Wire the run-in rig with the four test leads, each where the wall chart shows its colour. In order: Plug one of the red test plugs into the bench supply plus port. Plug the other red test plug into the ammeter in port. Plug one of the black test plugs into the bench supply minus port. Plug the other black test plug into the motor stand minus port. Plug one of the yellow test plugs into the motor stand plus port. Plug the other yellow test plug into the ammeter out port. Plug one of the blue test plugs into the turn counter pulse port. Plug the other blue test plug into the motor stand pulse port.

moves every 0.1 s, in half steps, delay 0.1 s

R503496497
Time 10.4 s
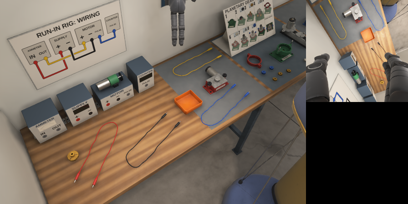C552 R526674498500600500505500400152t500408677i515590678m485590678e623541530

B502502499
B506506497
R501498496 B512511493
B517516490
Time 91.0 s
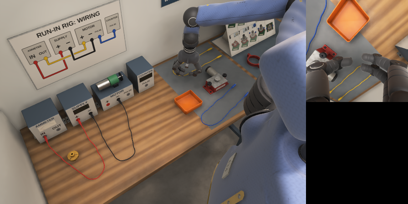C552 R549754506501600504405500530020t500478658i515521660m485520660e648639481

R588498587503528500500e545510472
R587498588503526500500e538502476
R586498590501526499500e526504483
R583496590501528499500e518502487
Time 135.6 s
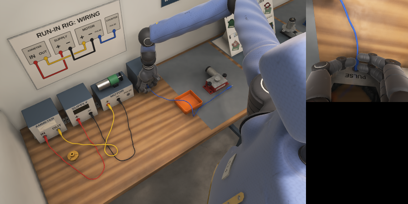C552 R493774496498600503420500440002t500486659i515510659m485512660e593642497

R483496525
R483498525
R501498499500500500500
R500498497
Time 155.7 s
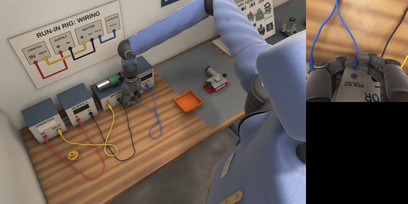C552 R471774475498600502421500438002t500486659i515510659m485511660e568642497

R497494503
R499496504
R499496504
R497496506
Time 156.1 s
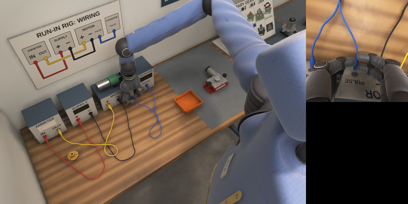C552 R470774476500600500421500439002t500486659i515510659m485511660e566642496

R494498506
R493498507
R493496510
R490496513
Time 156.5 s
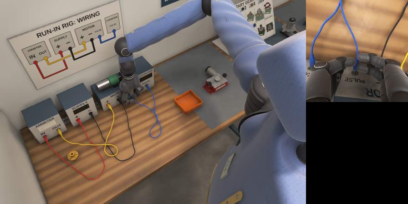C552 R470774477500600500421500439002t500486659i515510660m485511660e565642496

R489496517
R486496520
R484496521
R484494518
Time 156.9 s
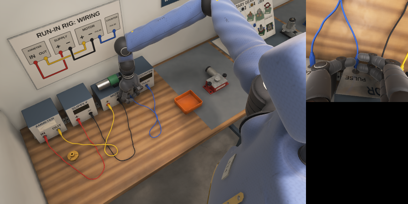C552 R469774479500600500421500439003t500486659i515511661m485511661e565642496

R491494511
R491492514
R489492517
R489494517
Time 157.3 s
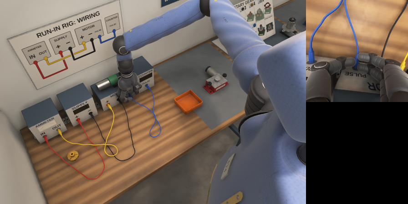C552 R467774481501600500421500438003t500486659i515511661m485511661e564642496

R487494521
R486494523
R500498500500500500500
R500496500501502501500
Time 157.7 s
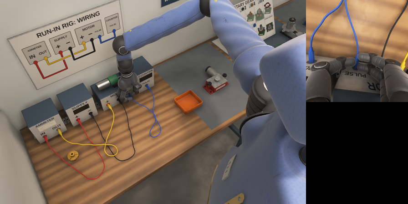C552 R467774481501600500422500438003t500486659i515511661m485511661e563643496

hold
hold
hold
R500496500500500500500
hold
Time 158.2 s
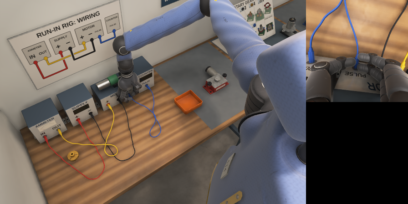C552 R467774481500600500421500438003t500486659i515511661m485511661e564642496

R501494499501502501500
R504494496
hold
hold
